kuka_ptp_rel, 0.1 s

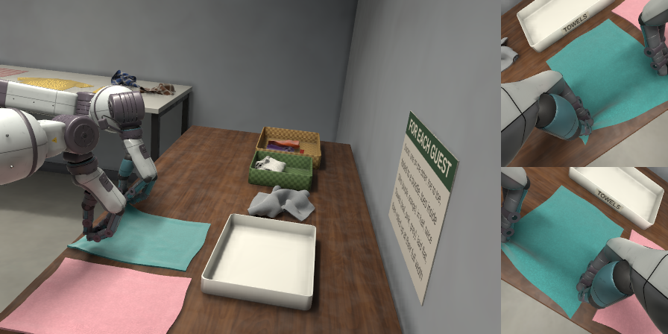R joints 127 42 -91 101 82 -78 58, 751 -98 856, -40 6 -91, 92 8 -40, 0, tips 20 51 153, 30 65 155, 6 64 154. L joints 109 39 -66 100 72 -92 52, 755 97 857, -41 -6 -91, -91 12 40, 0, tips 21 -50 154, 31 -61 154, 6 -63 154. Torso joints 288. Base. Camera 1212 -1054 1402, -9 94 -33, 99 13 9

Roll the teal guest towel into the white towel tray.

R: PTP_REL {A1 -0.30, A2 -0.87, A3 0.40, A4 -2.38, A5 2.41, A6 -1.13, A7 -1.88}
R: GRIP(0.6)
R: SET_middle({middle_x 0.0, middle_y -1.3, middle_z -0.1})
L: PTP_REL {A1 0.19, A2 -0.90, A3 0.22, A4 -2.58, A5 1.97, A6 -1.08, A7 -1.41}
L: GRIP(0.4)
